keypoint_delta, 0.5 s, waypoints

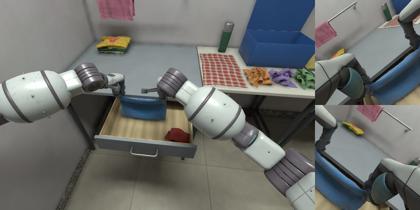R 27 520 573, 0 99 15, -2 -15 99, 0, tips 21 44 154, 31 64 155, 5 62 154. L -189 521 601, 3 99 15, -26 15 -96, 0, tips 21 -43 155, 29 -64 155, 6 -62 154. Base. Head 7 45. Camera 1354, 0 70 71, 100 0 0

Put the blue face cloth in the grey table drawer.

R492551462503501469503506469t503527490i498484493m501495497 L497551461492501471492506472t503471490i500517493m501506497
